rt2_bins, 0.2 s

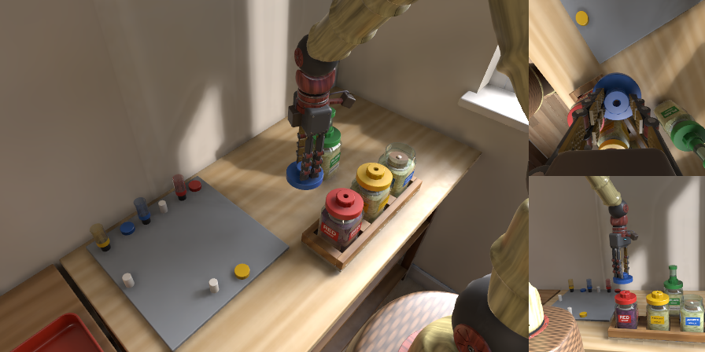R 507 -208 240, 1 2 -100, 88 -47 0, 42. Base. Camera 101 336 854, 51 -51 -70, -71 -70 -1

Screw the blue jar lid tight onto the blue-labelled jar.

0 110 85 132 128 128 158 197 128 128 128
